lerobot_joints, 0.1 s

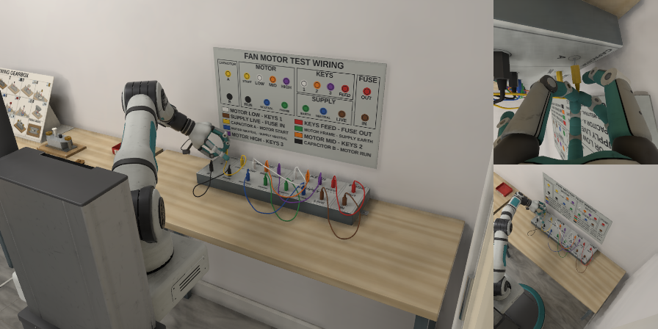R joints -34 61 61 -58 72 91, 747 221 99, 45 -68 -59, 66 -20 73, 0, tips 0 -5 133, 29 -10 147, 6 4 134, -5 5 134, -111 -36 129. Torso joints 604. Base. Camera -489 -626 814, 75 47 -46, 51 -86 -5
{"j1.pos": -34.1, "j2.pos": 61.1, "j3.pos": 60.6, "j4.pos": -58.2, "j5.pos": 72.4, "j6.pos": 91.0, "grip.pos": 0, "thumb_x.pos": 0.0, "thumb_y.pos": -5.0, "thumb_z.pos": 132.7, "index_x.pos": 29.0, "index_y.pos": -9.8, "index_z.pos": 147.2, "middle_x.pos": 6.0, "middle_y.pos": 4.4, "middle_z.pos": 134.3, "ring_x.pos": -4.6, "ring_y.pos": 5.1, "ring_z.pos": 133.6, "little_x.pos": -111.3, "little_y.pos": -36.1, "little_z.pos": 129.4, "t1.pos": 603.7, "forward.pos": 0.0, "left.pos": 0.0, "turn_left.pos": 0.0}

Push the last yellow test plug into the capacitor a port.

{"j1.pos": -34.5, "j2.pos": 61.8, "j3.pos": 59.7, "j4.pos": -58.0, "j5.pos": 72.8, "j6.pos": 90.9, "grip.pos": 4, "thumb_x.pos": 0.0, "thumb_y.pos": 12.1, "thumb_z.pos": 115.4, "index_x.pos": 29.3, "index_y.pos": -9.7, "index_z.pos": 147.2, "middle_x.pos": -6.5, "middle_y.pos": -9.4, "middle_z.pos": 117.5, "ring_x.pos": 7.2, "ring_y.pos": -9.4, "ring_z.pos": 117.4, "little_x.pos": -111.1, "little_y.pos": -36.4, "little_z.pos": 129.7, "t1.pos": 603.6, "forward.pos": 0.2, "left.pos": 0.0, "turn_left.pos": 0.0}
